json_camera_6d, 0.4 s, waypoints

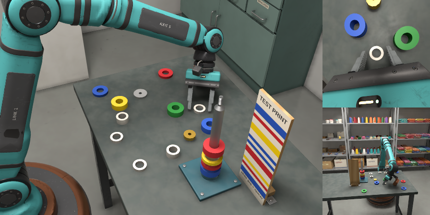R 130 -4 1207, -7 96 26, -99 -11 11, 57. Camera 812, 1 -75 -66
{"arm": {"position": [0.130, -0.004, 1.207], "rotation": [-0.133, 0.250, -0.959, -0.988, -0.106, 0.110], "gripper": 0.057}}

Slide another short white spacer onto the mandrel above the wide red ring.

{"arm": {"position": [0.131, -0.003, 1.208], "rotation": [-0.133, 0.251, -0.959, -0.988, -0.106, 0.109], "gripper": 0.029}}
